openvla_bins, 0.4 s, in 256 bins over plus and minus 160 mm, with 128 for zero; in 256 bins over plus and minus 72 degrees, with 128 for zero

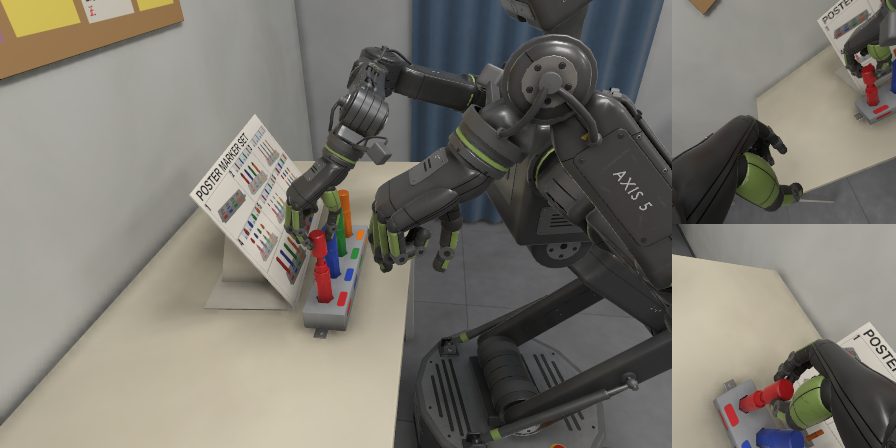R -32 24 755, 9 85 52, -94 25 -24, 19, tips 14 29 124, 24 62 125, 5 63 125, -10 43 56, -22 41 52. L 84 41 483, 9 84 53, 99 -3 -12, 27, tips 15 -17 125, 15 -75 125, 6 -44 74, -10 -41 66, -21 -39 59. Base. Camera 599, -8 -84 -53

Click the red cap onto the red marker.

129 142 136 128 128 128 11 128 128 128 128 128 128 128 127 128 128 128 128 128 129 127 128 128 128 128 128 128 72 128 128 128 128 128 128 128 128 128 128 128 128 128 128 128 128 128 128
